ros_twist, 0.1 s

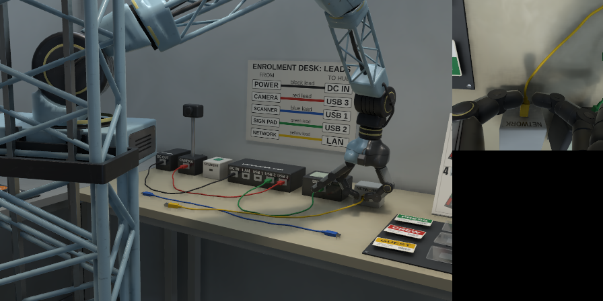R 551 -575 34, 8 5 -100, 27 96 7, 11, tips 0 -19 157, 30 125 157, 0 16 160, -30 122 159. Camera -802 -481 419, 96 21 -19, 21 -98 2

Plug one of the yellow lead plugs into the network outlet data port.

twist: {linear: {x: 0.007, y: 0.002, z: -0.002}, angular: {x: 0.00, y: 0.00, z: 0.00}}
gripper: {position: 0.002}
thumb: {thumb_x: 0.000, thumb_y: 0.000, thumb_z: 0.000}
index: {index_x: 0.000, index_y: 0.000, index_z: 0.000}
middle: {middle_x: 0.000, middle_y: 0.000, middle_z: 0.000}
ring: {ring_x: 0.000, ring_y: 0.000, ring_z: 0.000}
